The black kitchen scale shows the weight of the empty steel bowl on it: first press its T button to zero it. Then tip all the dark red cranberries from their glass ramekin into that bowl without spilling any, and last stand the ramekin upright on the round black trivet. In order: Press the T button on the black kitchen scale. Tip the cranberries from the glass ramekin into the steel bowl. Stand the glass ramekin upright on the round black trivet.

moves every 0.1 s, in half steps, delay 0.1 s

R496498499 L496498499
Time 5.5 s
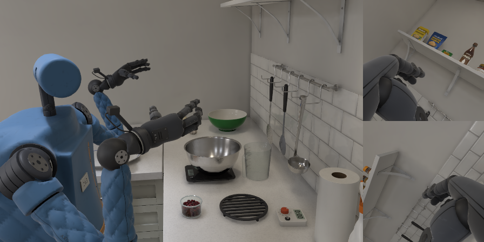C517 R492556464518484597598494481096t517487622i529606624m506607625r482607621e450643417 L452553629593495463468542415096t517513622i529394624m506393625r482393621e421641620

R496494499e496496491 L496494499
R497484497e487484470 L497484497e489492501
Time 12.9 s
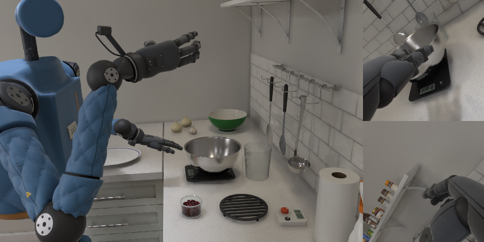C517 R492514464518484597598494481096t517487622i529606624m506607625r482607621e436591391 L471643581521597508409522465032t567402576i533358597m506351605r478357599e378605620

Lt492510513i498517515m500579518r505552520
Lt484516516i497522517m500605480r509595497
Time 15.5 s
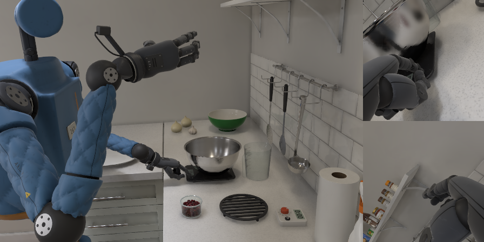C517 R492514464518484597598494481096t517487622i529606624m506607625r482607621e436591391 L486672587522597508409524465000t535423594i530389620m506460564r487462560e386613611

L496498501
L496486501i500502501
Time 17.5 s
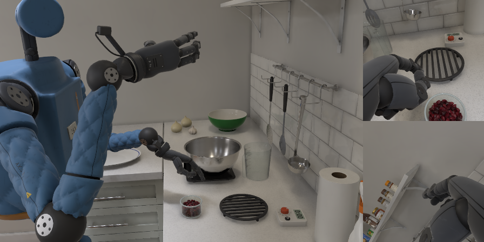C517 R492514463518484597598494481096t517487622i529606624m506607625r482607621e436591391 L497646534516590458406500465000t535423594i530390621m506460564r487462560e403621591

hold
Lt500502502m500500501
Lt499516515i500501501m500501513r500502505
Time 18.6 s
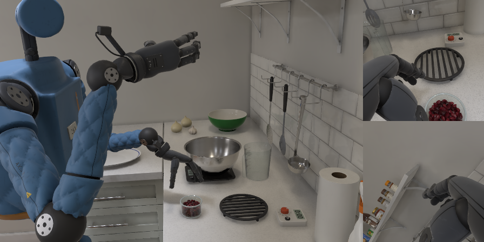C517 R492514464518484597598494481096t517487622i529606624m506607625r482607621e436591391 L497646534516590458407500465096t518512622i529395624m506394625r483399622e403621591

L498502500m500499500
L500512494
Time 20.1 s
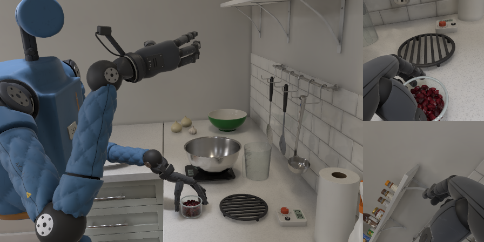C517 R492514464518484597598494481096t517487622i529606624m506607625r482607621e436591391 L500665526516590458407500465090t517505624i529397624m506399625r483400621e403623581

Lt500494500i500501500m500507500r500504500
Lt500498501i500505501m500499500r500499500
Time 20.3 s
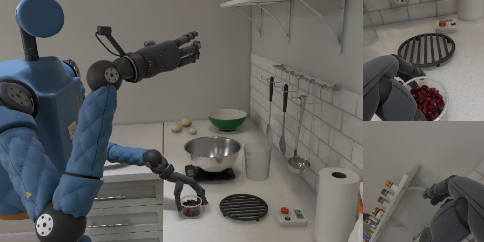C517 R492514464518484597598494481096t517487622i529606624m506607625r482607621e436591391 L500665526516590458406500465080t517497624i529397625m506405625r483408621e403623581

Lt501485502i499512503m500502501
Lt502471499i499518503m500506500
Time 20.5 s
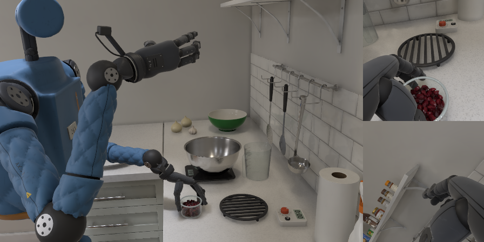C517 R492514463518484597598494481096t517487622i529606624m506607625r482607621e436591391 L500665525516590458406500465079t517498624i528400625m506405625r483406621e403623581

Lt502470498i499518503m500508500
Lt502470497i499520502m500510499r500501500
Lm500511499r500502500
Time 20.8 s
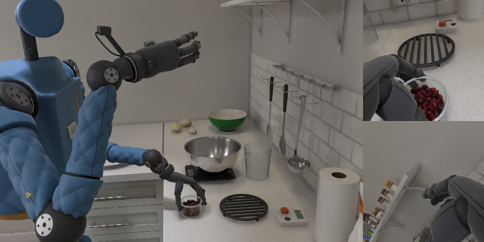C517 R492514463518484597598494481096t517487622i529606624m506607625r482607621e436591391 L500665525516589458407500465075t516495625i528402626m506405625r483406621e403623581

hold
Lt503470497i499517501
hold
L498494501e505498505
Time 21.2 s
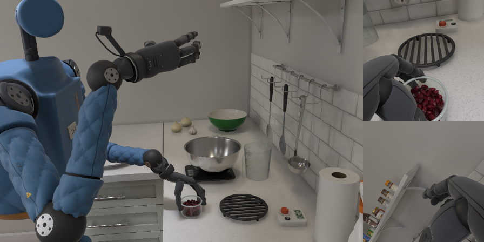C517 R492514464518484597598494481096t517487622i529606624m506607625r482607621e436591391 L500665526516590458407500465073t516494624i528405625m506405625r483408621e403623581

L498484501e506498508
L500466502e506498508
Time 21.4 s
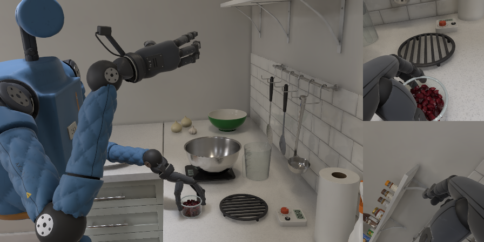C517 R492514463518484597598494481096t517487622i529606624m506607625r482607621e436591391 L500665526515590458407500464073t516494624i528405625m506405625r483408621e404623581

L500446506e510496511
L503426513e515492516
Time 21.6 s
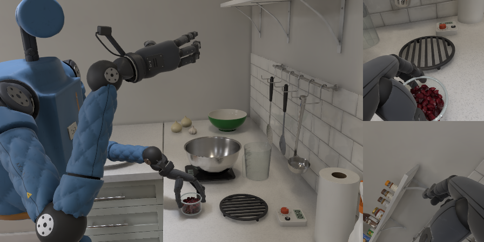C517 R492514464518484597598494481096t517487622i529606624m506607625r482607621e436591391 L500661526516589458407500465073t516494624i528405625m506405625r483408621e404623582

L504410524e519488521
L507406537e525484531
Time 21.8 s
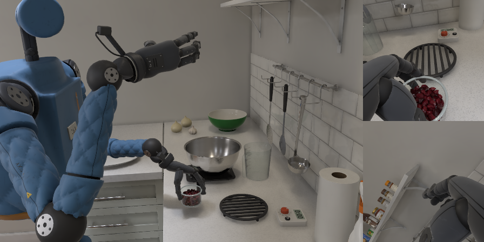C517 R492514463518484597598494481096t517487622i529606624m506607625r482607621e436591391 L501652527516589458407500464073t516494624i528405625m506405625r483408621e405622584

L510410550500504500500i499514502
L513416563500506500500
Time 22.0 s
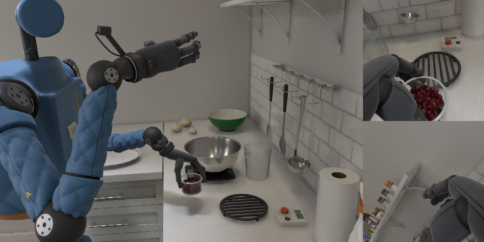C517 R492514463518484597598494481096t517487622i529606624m506607625r482607621e436591391 L502642532516589458406500465073t516494624i528405625m506405625r483408621e408620587

L517428574500506500500
L519440583504508501500
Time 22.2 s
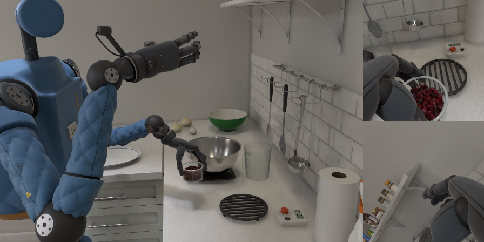C517 R492514463518484597598494481096t517487622i529606624m506607625r482607621e436591391 L503635537515590458406500466073t516494624i528404625m506405624r483408621e411618593

L522448588512508503500
L523456590519506507500
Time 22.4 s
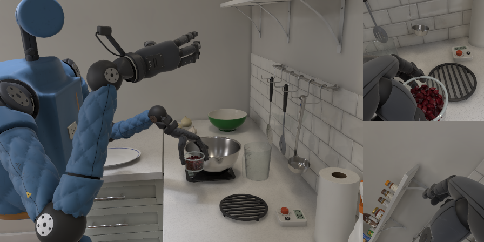C517 R492514464518484597598494481096t517487622i529606624m506607625r482607621e436591391 L506628549513591460405500470073t516494624i528404625m506405624r483408621e413614599

L524466593523506508500
L524474595523506506500
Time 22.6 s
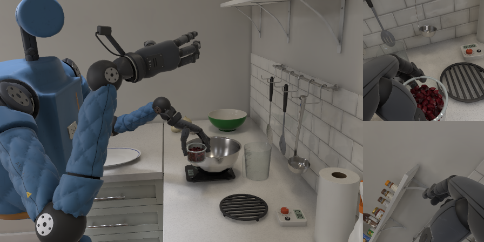C517 R492514464518484597598494481096t517487622i529606624m506607625r482607621e436591391 L508624559509594467404500472073t516494624i528404625m506405624r483408621e416610605

L523480596523506506500
L523486596521506505500
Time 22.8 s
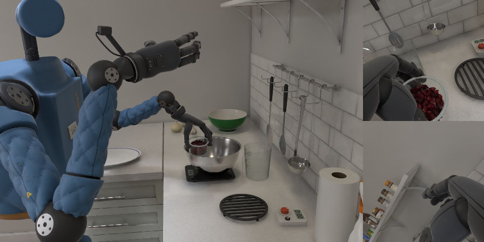C517 R492514464518484597598494481096t517487622i529606624m506607625r482607621e436591391 L511622570506597475403500475073t516494624i528404625m506405624r483408621e419605610

L523490596521506505500
L523492596522506503500
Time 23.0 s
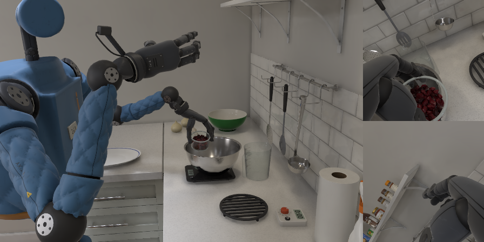C517 R492514464518484597598494481096t517487622i529606624m506607625r482607621e436591391 L514621581503598483403499477073t516494624i528404625m506405624r483408621e421600615

L523496596520504503500
L523500596520504503500
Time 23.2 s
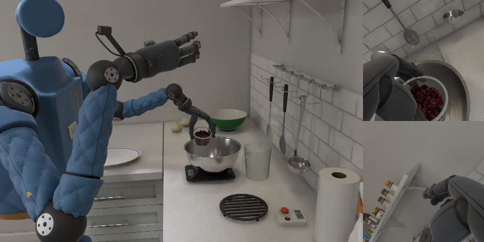C517 R492514464518484597598494481096t517487622i529606624m506607625r482607621e436591391 L516620593501600491402499479073t516494624i528404625m506405624r483408621e421597618

L524504595520504503500
L521506590516502502500
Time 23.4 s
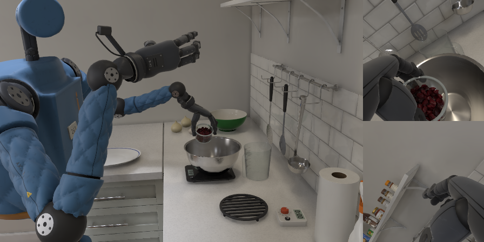C517 R492514464518484597598494481096t517487622i529606624m506607625r482607621e436591391 L519621601500600496402499480073t516494624i528404625m506405624r483408621e422593621

L518506577510500500500
L514502561506500500500
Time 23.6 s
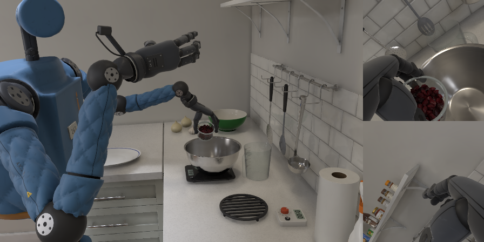C517 R492514464518484597598494481096t517487622i529606624m506607625r482607621e436591391 L522622614498600503402499481073t516494624i528404625m506405624r483408621e423591622

L506500541504500501500
L503498521
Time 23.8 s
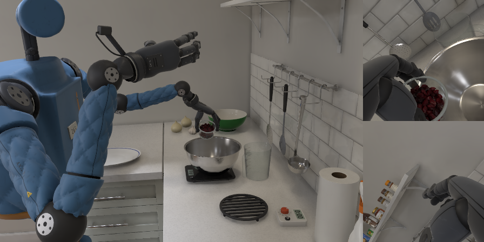C517 R492514464518484597598494481096t517487622i529606624m506607625r482607621e436591391 L523623620498600505402499481073t516494624i528404625m506405624r483408621e424589623

hold
L498496500
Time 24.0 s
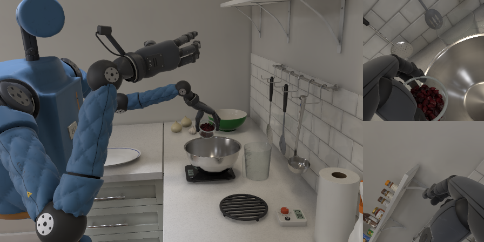C517 R492514464518484597598494481096t517487622i529606624m506607625r482607621e436591391 L524623622498600505402499481073t516494624i528404625m506405624r483408621e424589623

hold
hold
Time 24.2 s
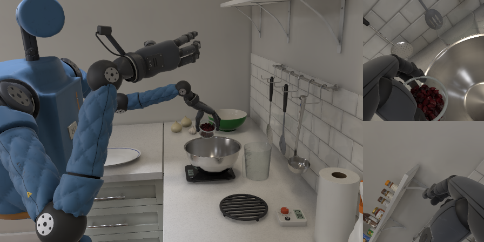C517 R492514464518484597598494481096t517487622i529606624m506607625r482607621e436591391 L524623622498600505402499481073t516494624i528404625m506405624r483408621e424588623

hold
Lt504471497i499516502m499511500
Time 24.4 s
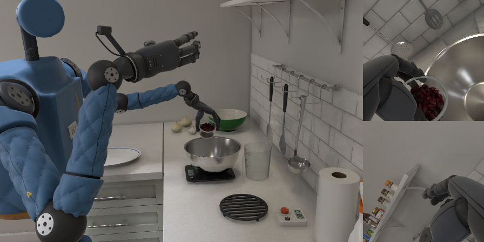C517 R492514464518484597598494481096t517487622i529606624m506607625r482607621e436591391 L524623622498600505402499481073t516494624i528404625m506405624r483408621e424589623

L497496497
hold
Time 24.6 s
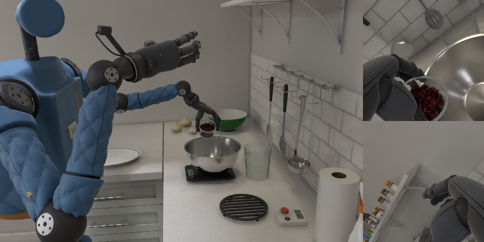C517 R492514464518484597598494481096t517487622i529606624m506607625r482607621e436591391 L524623622498600505402499481073t517494624i528404625m506405625r483408621e424589623

hold
L499496498504504501500
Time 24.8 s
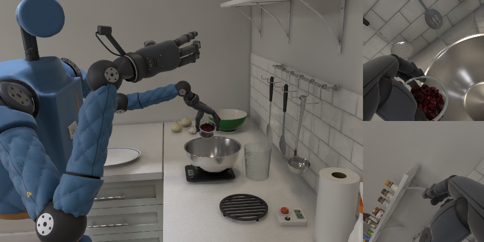C517 R492514464518484597598494481096t517487622i529606624m506607625r482607621e436591391 L524624622498600505402499481073t517494624i528404625m506405625r483408621e424589623

L499498498510506502500
L501502496516510504500
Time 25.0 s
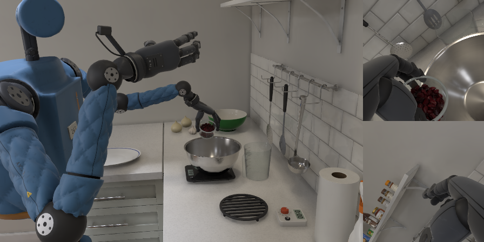C517 R492514464518484597598494481096t517487622i529606624m506607625r482607621e436591391 L524624622497600508401499483073t517494624i528404625m506405625r483408621e424588623

L503508495521514507500
L505510495527518509500
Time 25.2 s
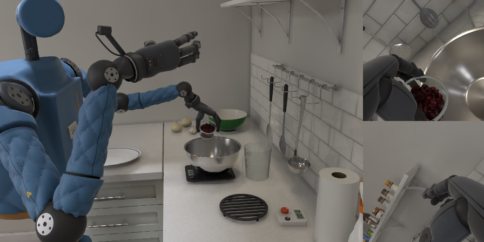C517 R492514464518484597598494481096t517487622i529606624m506607625r482607621e436591391 L524625622496599514401498487073t517494624i528404625m506405625r483408621e425588623

L506510493531520508500
L506504491531518508500
